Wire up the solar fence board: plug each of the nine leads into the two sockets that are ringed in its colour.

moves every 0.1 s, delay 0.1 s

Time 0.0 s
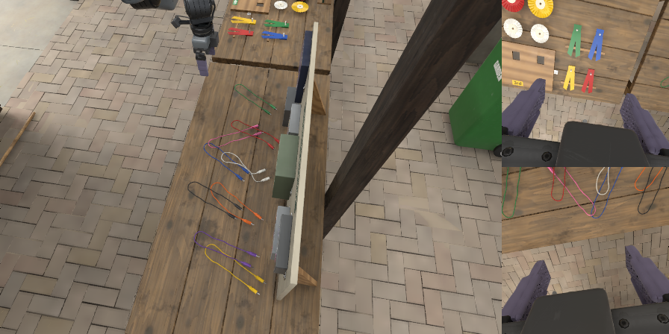C561 R463691458500600500485500401094e388611469 L548674663500600500485500401094e475608638

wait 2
L500501501501499500500
L500502503501498501500
L500502504502496501500
L501503506504495501500
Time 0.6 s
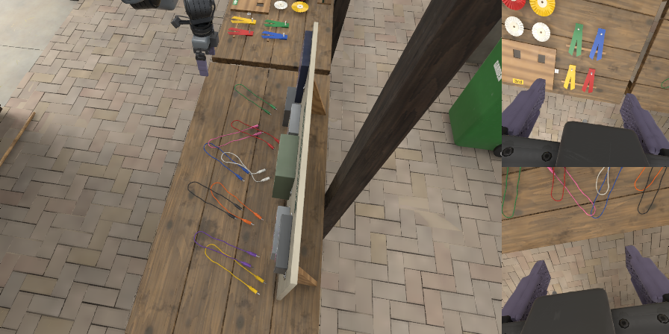C561 R463691458500600500485500401094e388611469 L548675664499600503489503401094e475608638

L501505507505494501500e507507494
L500506509505492502500e508509494
L500505511506490502500e508509494
L500506512508490502500e508510493
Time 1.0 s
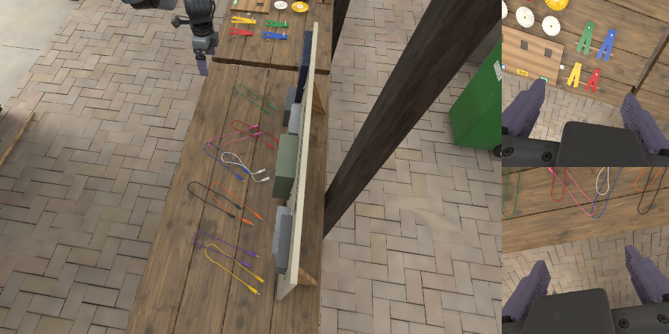C561 R463691458500600500485500401094e388611469 L548678668495599511502511401094e478611636

L501507512509489502500e509513491
L500507514510487501500e510513491
L501506514512486501500e510514489
L501506514513485501500e510516490
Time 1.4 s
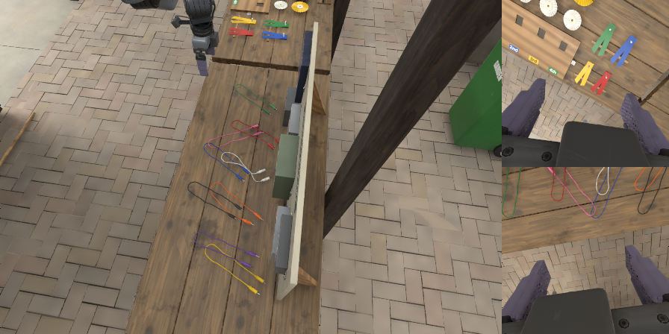C561 R463691458500600500485500401094e388611469 L548681674489596526521528406094e482617632

L501505514514485500500e511519488
L500505515516485499500e511521486
L500505514518484499500e511523486
L500504514519484498500e512526486
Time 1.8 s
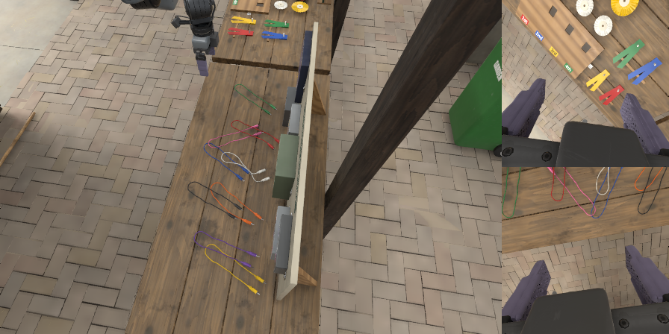C561 R463691458500600500485500401094e388611469 L548683681482587546543549424094e487626626

L500504515520485497500e512528486
L499504515521486497500e510530486
L497503516522487498500e509531487
L494502518522489499500e509533487
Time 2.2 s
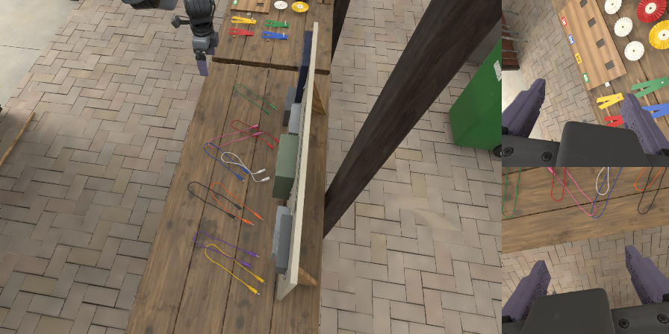C561 R463691458500600500485500401094e388611469 L547684688473569567558567454094e492639621

L491502522521490500500e509535490
L486501526520492503500e508537492
L481497529519493507500e508539495
L478493531518494509500
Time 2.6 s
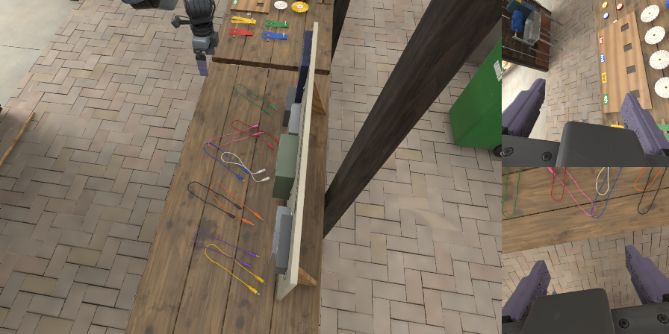C561 R463691458500600500485500401094e388611469 L540684700460545580557581484094e496655617

L476489530517494512500
L476485525517495514500
L479482519517496514500
L484478511520496513500
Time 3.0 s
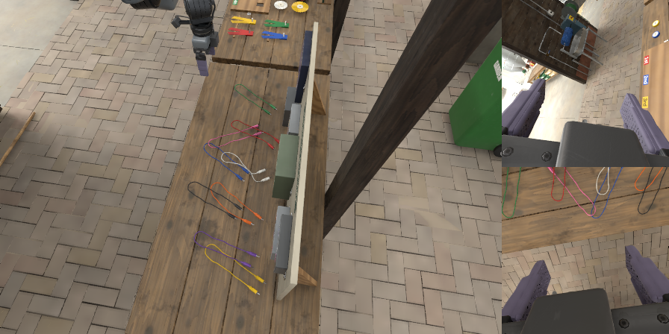C561 R463691458500600500485500401094e388611469 L530677710448513584540591510094e497673617

L491473504524497510500
L497465497532498504500
L502454490542501494500e491546505
L504446483551507483500e491545508
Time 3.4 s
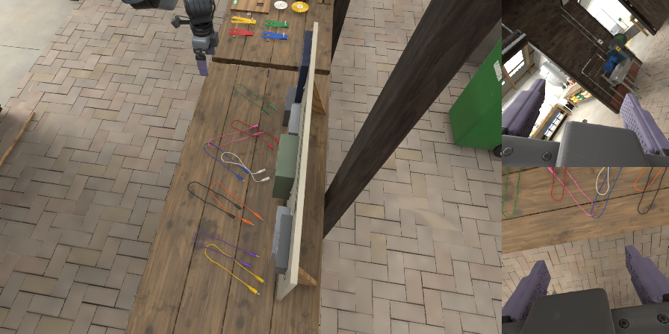C561 R463691458500600500485500401094e388611469 L529659707446469578541571557094e495693619

L504445476554513475500e491540513
L503450472553519473500e491536516
L503458468551524474500e490535518
L504467464549529478500e488536521
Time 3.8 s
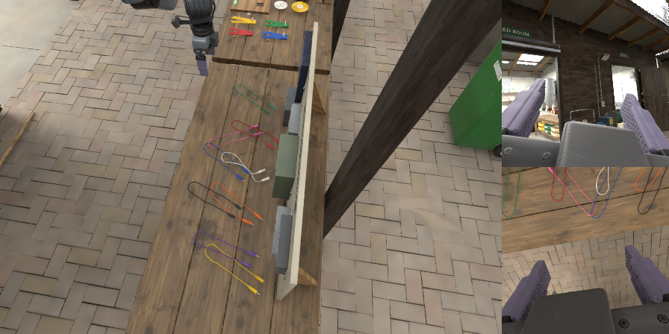C561 R463691458500600500485500401094e388611469 L531638694447436556576494565094e491708625

L507476460548533484500e483540525
L511486453546537492500e478544528
L516498446543538500500e472546531
L520510438540539508500e468544533
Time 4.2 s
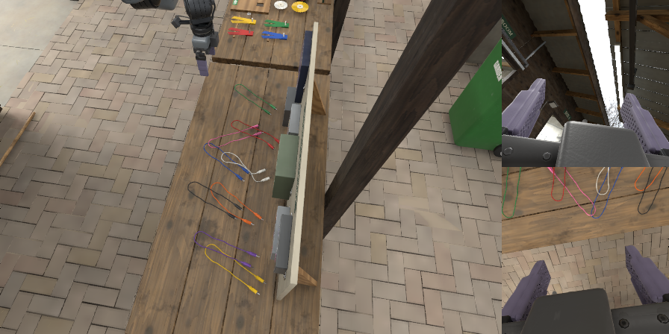C561 R463691458500600500485500401094e388611469 L536634675462414533592462507094e482727636

L520521431538539513500e463540533
L517533422536539518500e460537534
L512544413536540523500e457533535
L505555405537543529500e456528537
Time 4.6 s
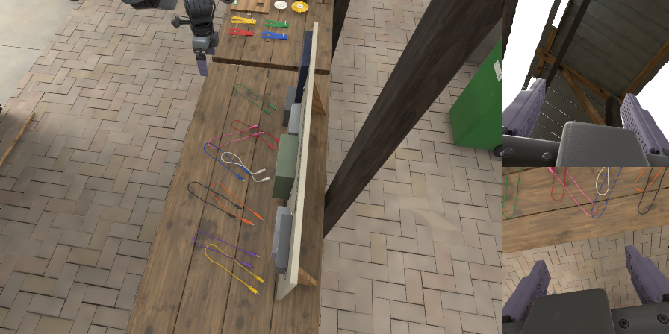C561 R463691458500600500485500401094e388611469 L543648641496400493580501440094e464743649

L497561403536542534500e457521537
L490562411533536536500
L486558425529528534500
L484555438527522533500
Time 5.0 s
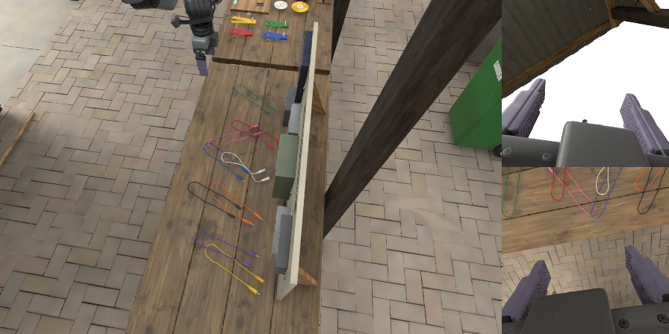C561 R463691458500600500485500401094e388611469 L539674602526423442521563426094e447750662

L482553449525516532500
L479553459523512531500
L476554466522509529500
L473555474522506527500
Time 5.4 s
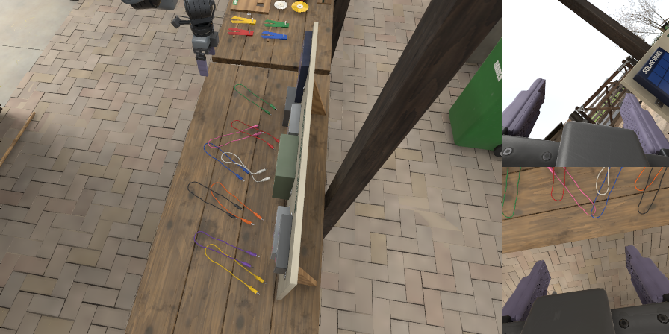C561 R463691458500600500485500401094e388611469 L528701580539470413467584456094e439751671

L471555481521503526500
L469554488520500525500
L469551494519498524500
L471548500518496522500
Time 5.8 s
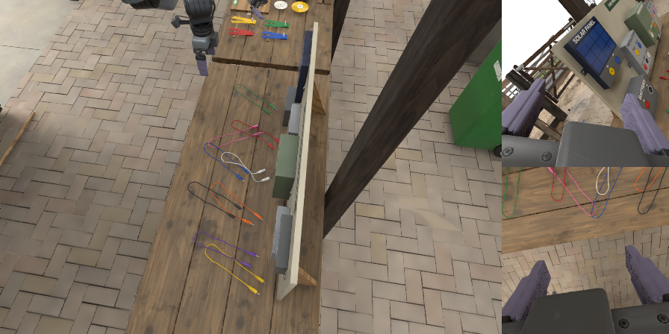C561 R463691458500600500485500401094e388611469 L516722576543508410440576477094e432750679

L475544506516493521500
L479539510513490520500e491496512
L482535512511487520500e493496511
L487530515509484519500e494497509
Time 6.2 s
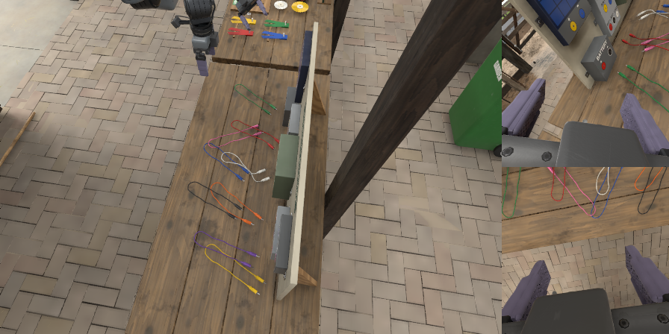C561 R463691458500600500485500401094e388611469 L506740580548540422421558481094e427748684

L491527517506482518500e495497507
L494524518504480518500e497498506
L496521518502478517500e498498504
L498520518501477516500e498498503
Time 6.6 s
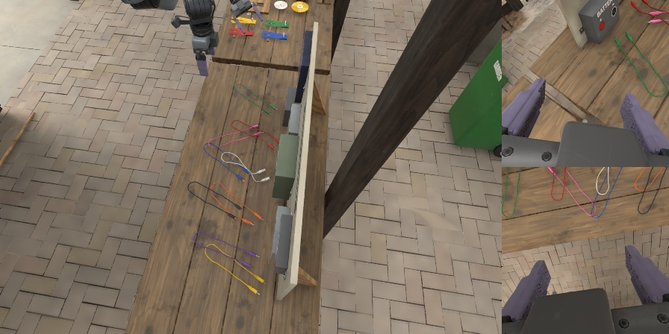C561 R463691458500600500485500401094e388611469 L503751587556559441417537458094e425747687

L497519518500476516500e498498502
L497517519499476515500e499499501
L497516518498476514500e499500501
L496515517498477513500e500500500
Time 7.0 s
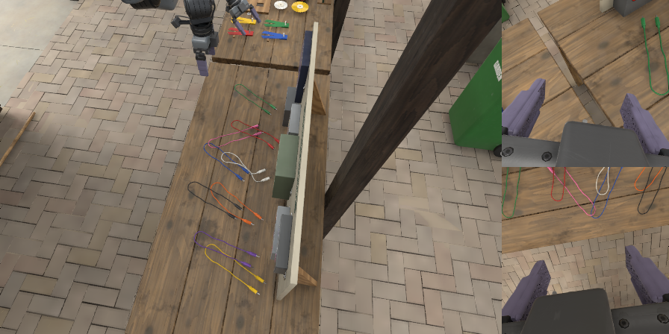C561 R463691458500600500485500401094e388611469 L501759596558571461432518429094e424747688

L495514516498478512500
L495513516498479510500
L493512514498481509500
L494510514499483508500
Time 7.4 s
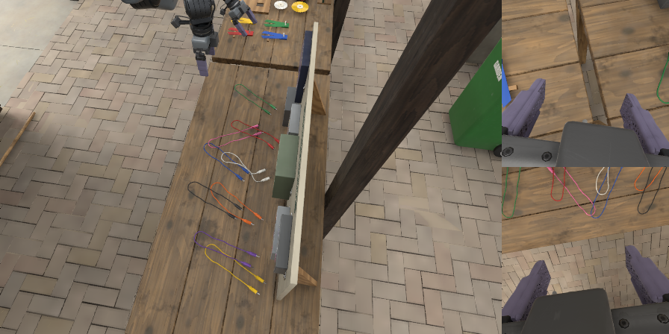C561 R463691458500600500485500401094e388611469 L499765603556580477456506410094e425746689

L492510511499485507500
L493508509500486506500
L495506509500488505500
L495506507499491504500
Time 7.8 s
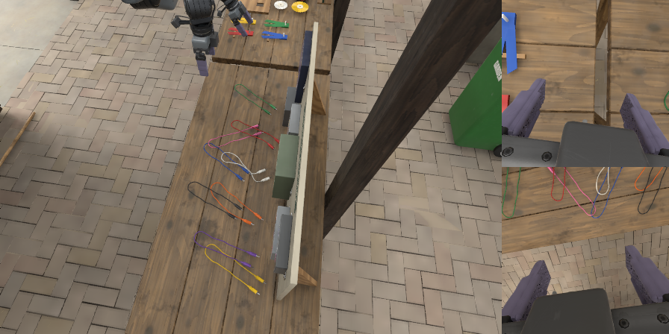C561 R463691458500600500485500401094e388611469 L496768607552585488476501403094e425746689

L495505506500493503500
L497503504500495502500
L499501502500497502500
hold
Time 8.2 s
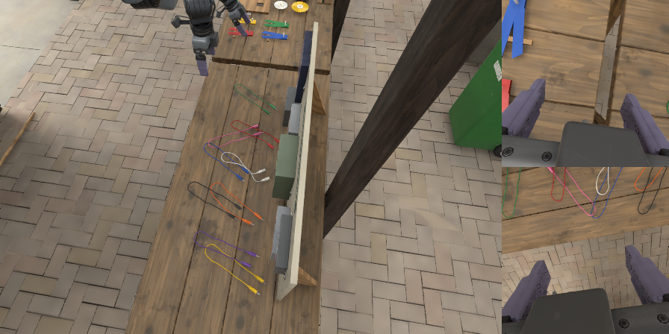C561 R463691458500600500485500401094e388611469 L494770609549587492484500401094e424747688

hold
hold
hold
hold
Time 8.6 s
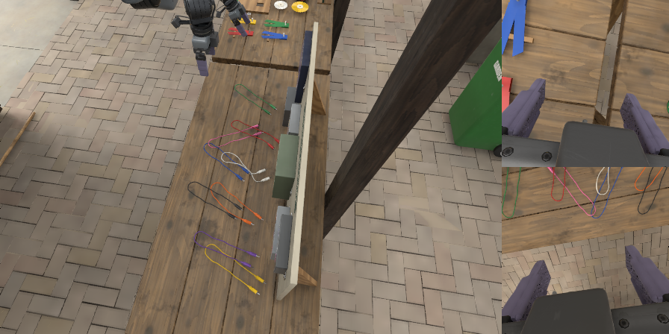C561 R463691458500600500485500401094e388611469 L494770609549587492484500401094e423747688

R500501500
R501503499500499500500
R503508498500498499500
R505513497500496498500
R507517497500495497500
